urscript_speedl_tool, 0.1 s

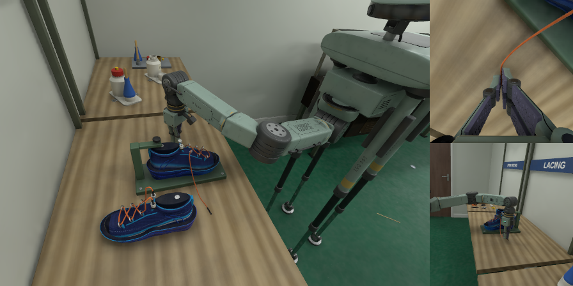R -102 542 658, 0 100 0, -52 0 -85, 2. Base. Camera 577, 6 64 77, 100 -10 0

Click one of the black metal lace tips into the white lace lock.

speedl(in_tool([0.021, 0.010, -0.099, 0.00, 0.01, -1.37]), a=5)
rq_move(255)
set_base([0.000, 0.000, 0.00])
